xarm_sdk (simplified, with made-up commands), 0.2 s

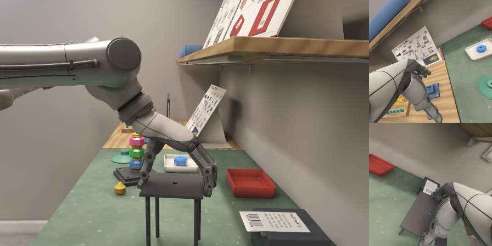R 556 -560 144, 9 9 -99, 87 -49 4, 104, tips 8 -14 131, 25 109 135, 7 109 135, -11 109 131. L 603 248 216, 0 0 -100, -100 -1 0, 104, tips 9 10 133, 25 -112 135, 6 -113 135, -11 -113 131. Base. Camera 352 -1077 360, 38 91 -18, 93 -38 3
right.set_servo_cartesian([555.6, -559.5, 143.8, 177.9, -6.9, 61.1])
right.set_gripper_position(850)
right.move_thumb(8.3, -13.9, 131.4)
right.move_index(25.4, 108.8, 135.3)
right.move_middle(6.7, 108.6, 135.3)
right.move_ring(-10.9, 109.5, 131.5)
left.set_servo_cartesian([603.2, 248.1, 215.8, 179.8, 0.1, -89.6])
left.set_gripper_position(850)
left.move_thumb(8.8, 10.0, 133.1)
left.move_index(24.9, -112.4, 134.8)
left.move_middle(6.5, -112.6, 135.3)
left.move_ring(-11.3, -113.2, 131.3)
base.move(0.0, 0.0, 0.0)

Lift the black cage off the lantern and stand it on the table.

right.set_servo_cartesian([556.1, -559.2, 139.4, 177.9, -6.9, 61.1])
right.set_gripper_position(759)
right.move_thumb(7.3, -9.9, 132.4)
right.move_index(25.4, 106.8, 136.3)
right.move_middle(6.7, 107.6, 135.3)
right.move_ring(-10.9, 108.5, 131.5)
left.set_servo_cartesian([603.2, 248.0, 215.9, 179.8, 0.0, -89.5])
